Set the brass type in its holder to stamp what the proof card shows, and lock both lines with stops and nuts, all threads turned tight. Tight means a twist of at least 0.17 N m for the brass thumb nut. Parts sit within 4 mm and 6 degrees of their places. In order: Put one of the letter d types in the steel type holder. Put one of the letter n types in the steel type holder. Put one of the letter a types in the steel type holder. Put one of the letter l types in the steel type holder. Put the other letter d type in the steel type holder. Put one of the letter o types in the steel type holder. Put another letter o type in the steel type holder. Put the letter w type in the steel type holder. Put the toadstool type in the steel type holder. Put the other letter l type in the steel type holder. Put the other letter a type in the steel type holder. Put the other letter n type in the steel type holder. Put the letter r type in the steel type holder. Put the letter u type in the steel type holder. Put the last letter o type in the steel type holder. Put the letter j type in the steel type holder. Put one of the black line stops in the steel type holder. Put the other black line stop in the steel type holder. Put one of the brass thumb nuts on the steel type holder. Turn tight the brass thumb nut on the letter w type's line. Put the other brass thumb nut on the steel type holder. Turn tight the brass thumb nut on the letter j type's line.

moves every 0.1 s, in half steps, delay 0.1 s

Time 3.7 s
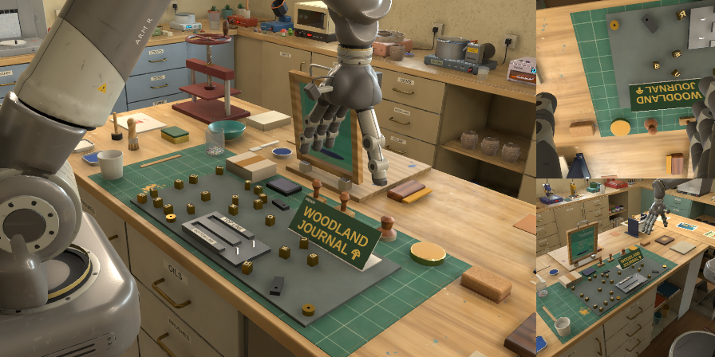C526 R536597481500600500448500585152t500408676i530590678m500590678r470590678e474492412

hold
B500500502
B500500507
B500500514
B500500521
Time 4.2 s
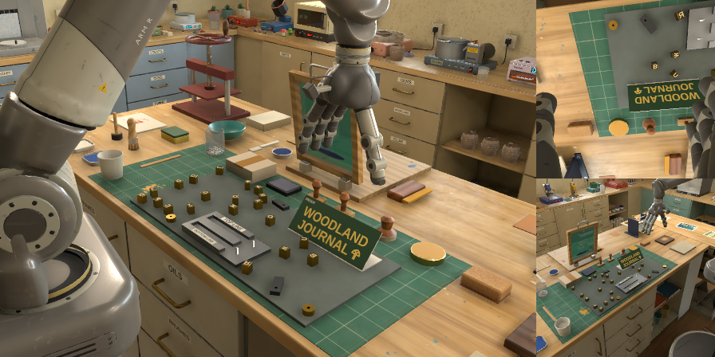C526 R534597484500600500446500584152t500408676i530590678m500590678r470590678e474492413

R498500502 B500500527
B500500534
B500500540
B500500546
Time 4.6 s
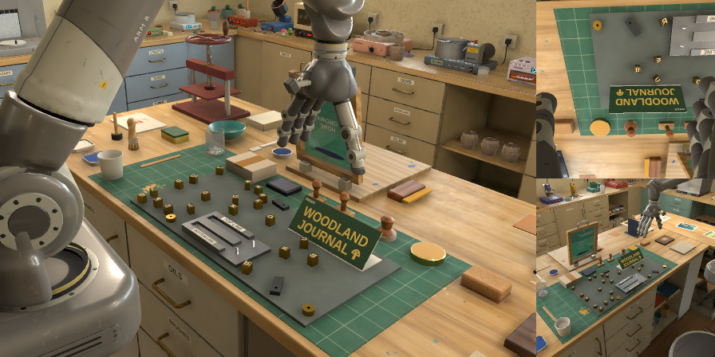C526 R523597495500600500438500579152t500408676i530590678m500590678r470590678e470492419

R498500500 B500500551
B500500556
B500500561
B500500566
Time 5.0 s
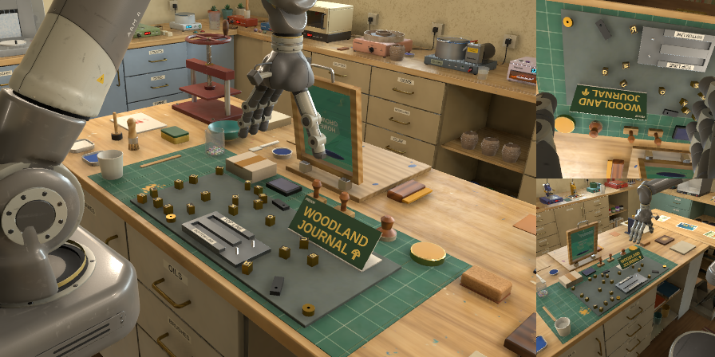C526 R501597512500600500426500567152t500408676i530590678m500590678r470590678e463492428

B500500570
R498498500 B500500574
B500500577
B500500579
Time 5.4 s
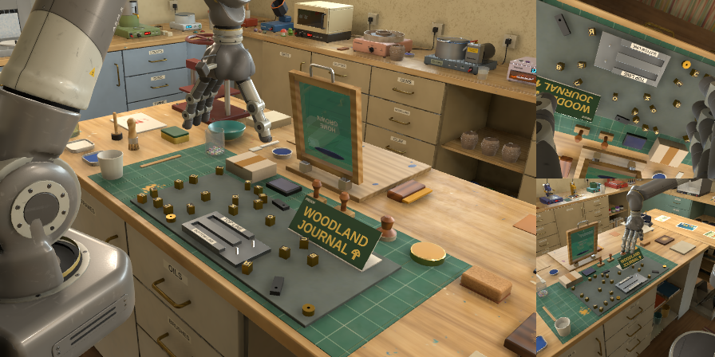C526 R470597528500600500413500549152t500408676i530590678m500590678r470590678e451492438

R500500500 B500500581
B500500582
B500500583
B500500584
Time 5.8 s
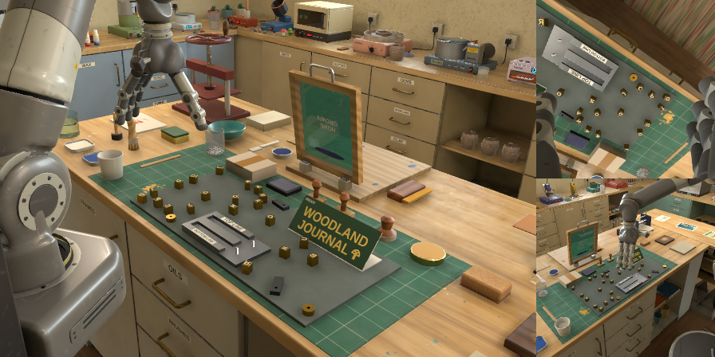C526 R431597537500600500403500526152t500408676i530590678m500590678r470590678e435492445

B500500584
B500500583
B500500581
B500500580
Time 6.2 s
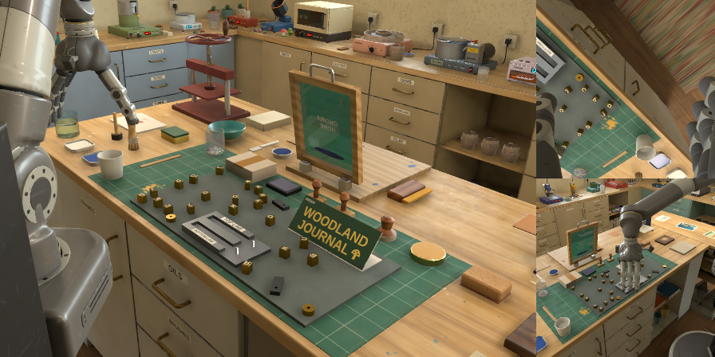C526 R391597536500600500400500500152t500408676i530590678m500590678r470590678e419492448

B500500577
B500500574
B500500570
B500500567
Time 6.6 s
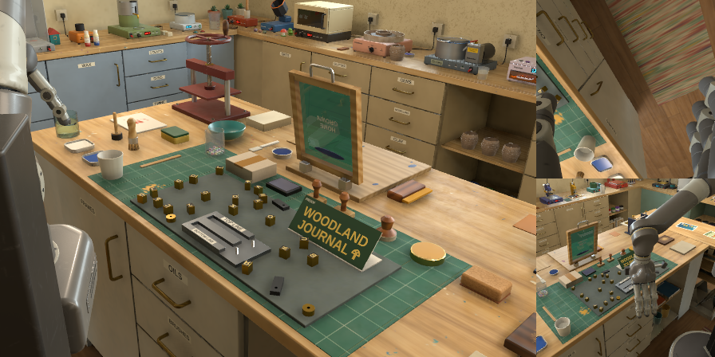C526 R356597527500600500403500478152t500408676i530590678m500590678r470590678e403492447

B500500563
B500500557
B500500552
R502500502 B500500547
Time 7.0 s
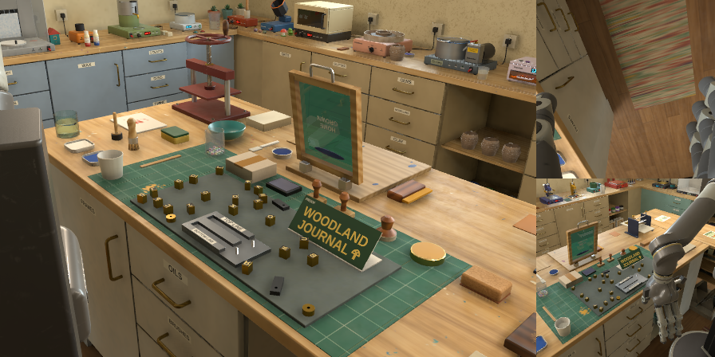C526 R331597514500600500408500461152t500408676i530590678m500590678r470590678e391492444

B500500541
B500500534
R502500500 B500500528
B500500522
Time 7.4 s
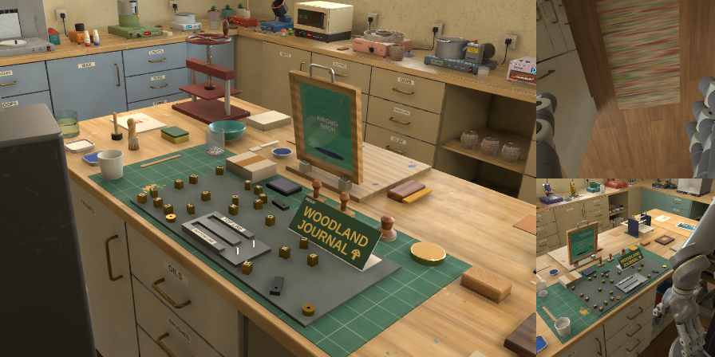C526 R317597504500600500413500451152t500408676i530590678m500590678r470590678e385492441

R502500502 B500500515
B500500508
R502500502 B502500502
B510500500
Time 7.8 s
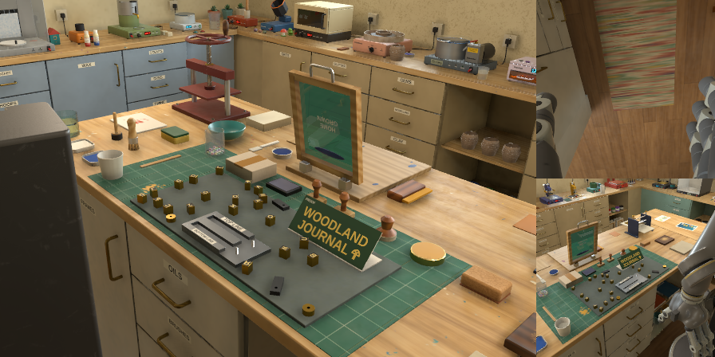C526 R314597501500600500415500448152t500408676i530590678m500590678r470590678e383492440

B522500499
B535500499
B545500500
B553500500
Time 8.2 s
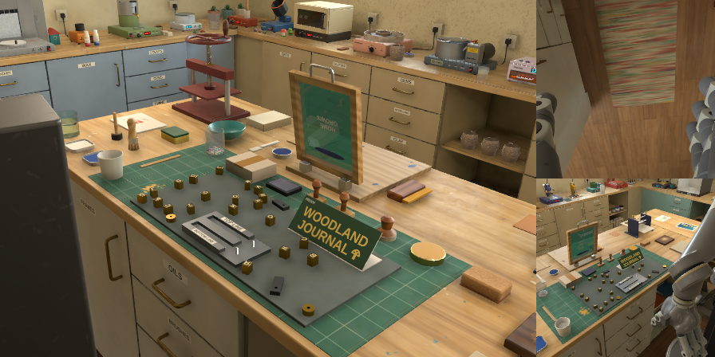C526 R307597513500600500414500448152t500408676i530590678m500590678r470590678e376492452

B559500500
B563500500
B564500500
B563500500
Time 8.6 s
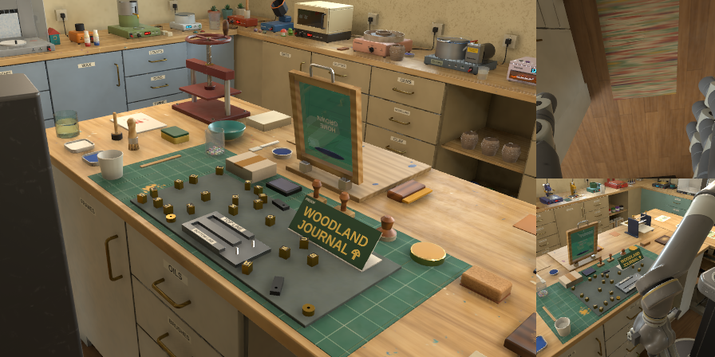C526 R293597537500600500414500448152t500408676i530590678m500590678r470590678e362492475

B559500500
B552500500
B543500500
B534500500
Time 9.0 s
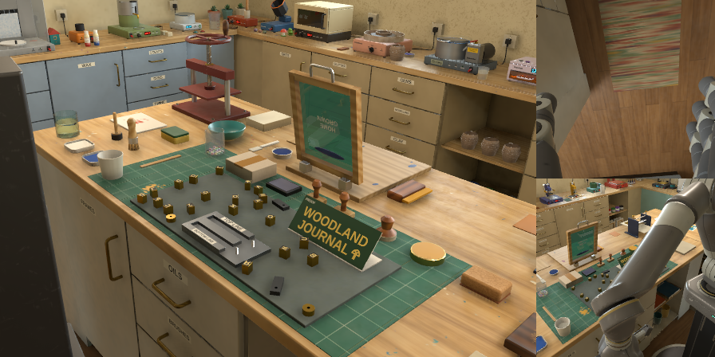C526 R280598557500600500414500448152t500408676i530590678m500590678r470590678e350492495

B523500500
B511500500
B502500497
B499500490
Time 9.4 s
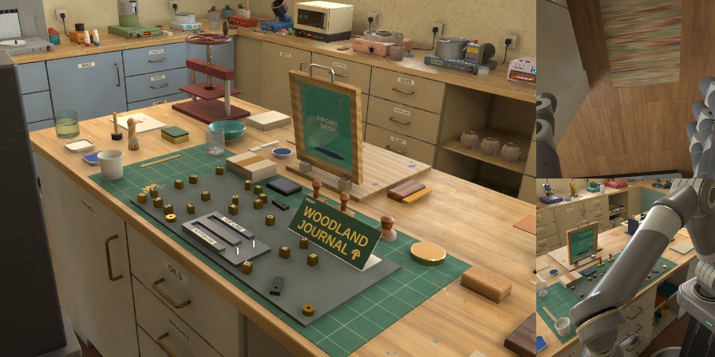C526 R278597562500600500414500448152t500408676i530590678m500590678r470590678e346492501

B499500481
B500500472
R502500504 B500500464
B500500457
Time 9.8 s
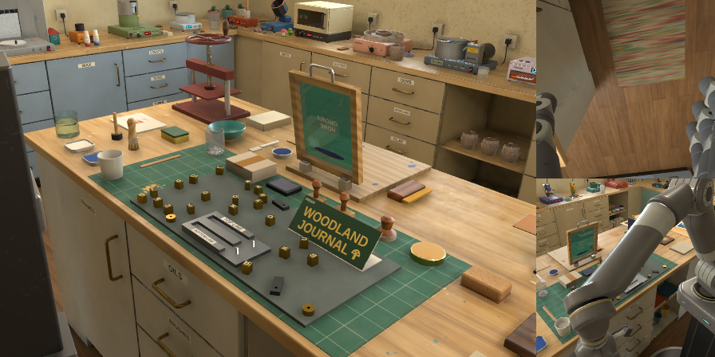C526 R288597570500600500411500455152t500408676i530590678m500590678r470590678e351492503

B500500450
B500500444
R502500502 B500500438
B500500432
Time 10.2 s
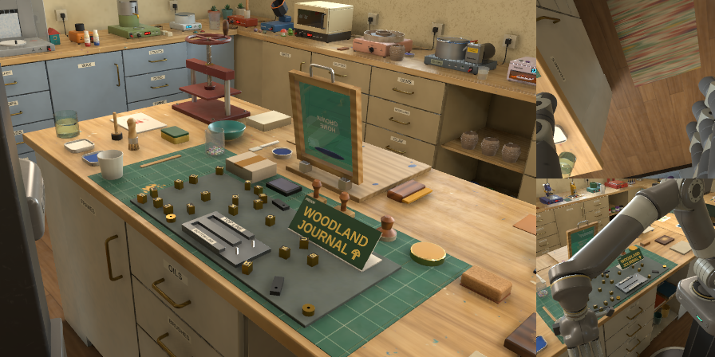C526 R311597583500600500404500471152t500408676i530590678m500590678r470590678e362492506

R502500500 B500500428
B500500425
B500500422
R502500500 B500500419
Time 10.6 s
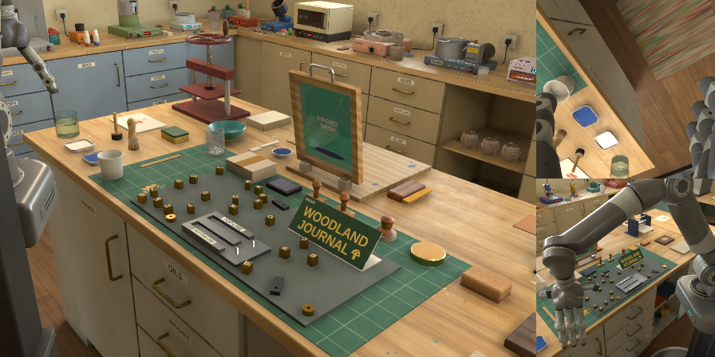C526 R345597595500600500400500494152t500408676i530590678m500590678r470590678e378492508

B500500419
B500500419
B500500420
B500500421
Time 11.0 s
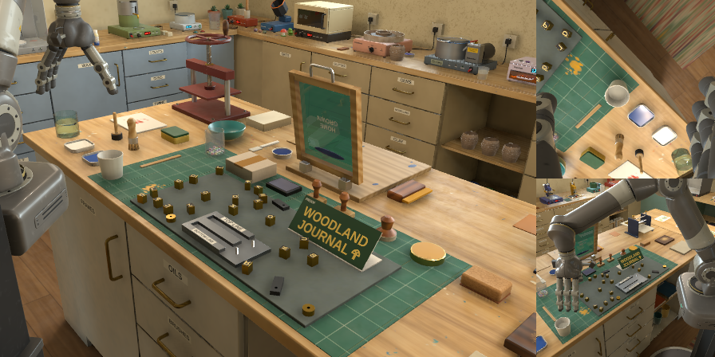C526 R384597598500600500402500518152t500408676i530590678m500590678r470590678e395492506

B500500423
B500500427
B500500432
B500500437
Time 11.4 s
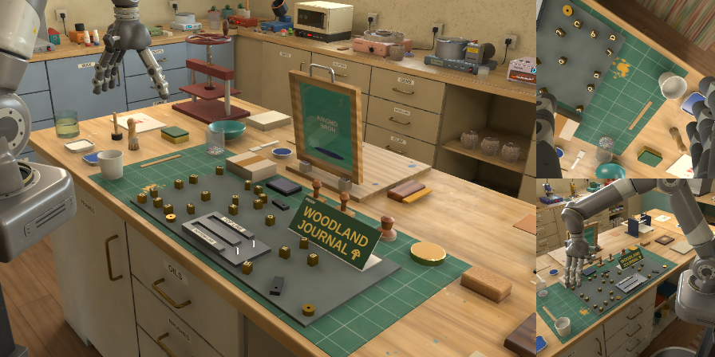C526 R420597593500600500408500540152t500408676i530590678m500590678r470590678e409492501

R498500500 B500500443
B500500449
B500500456
R498498500 B500500463
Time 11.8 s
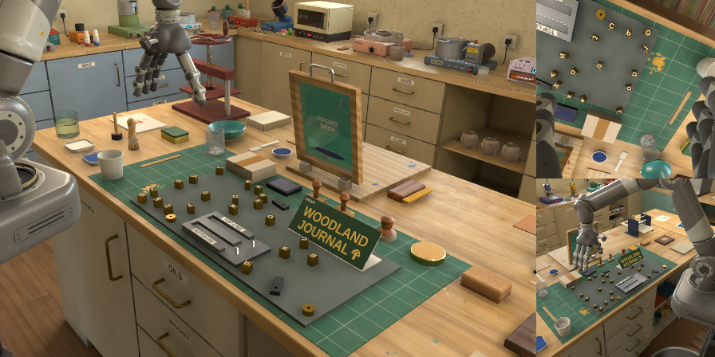C526 R443597584500600500416500554152t500408676i530590678m500590678r470590678e418492495

B500500471
R498500500 B500500480
B500500488
R496500502
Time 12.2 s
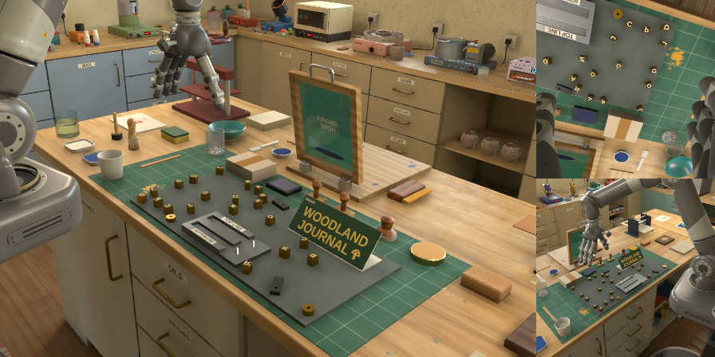C526 R452597579500600500420500560152t500408676i530590678m500590678r470590678e422492493

hold
hold
hold
hold
Ri500501500r500501500
